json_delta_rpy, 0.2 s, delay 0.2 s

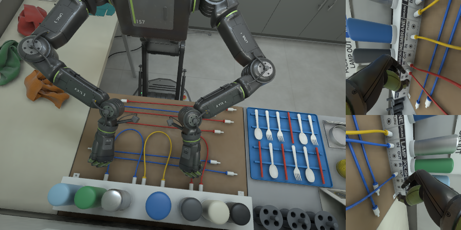R 614 -146 86, 25 -59 -76, 92 39 0, 9, tips 16 30 125, 15 65 125, 6 43 74, -10 41 66, -22 39 60. L 617 228 82, 27 57 -78, -90 43 0, 10, tips 15 -30 124, 15 -65 126, 6 -44 74, -10 -40 66, -22 -39 59. Base. Camera 720 124 810, -40 -1 -92, -10 99 3

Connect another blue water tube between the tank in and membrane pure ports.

{"right": {"position": {"x": -7.5, "y": -4.0, "z": -11.7}, "rotation": {"roll": 0.1, "pitch": 0.2, "yaw": -8.5}, "grip": 0.09}, "left": {"position": {"x": -1.3, "y": 45.9, "z": -11.3}, "rotation": {"roll": 0.1, "pitch": -0.3, "yaw": 8.5}}}
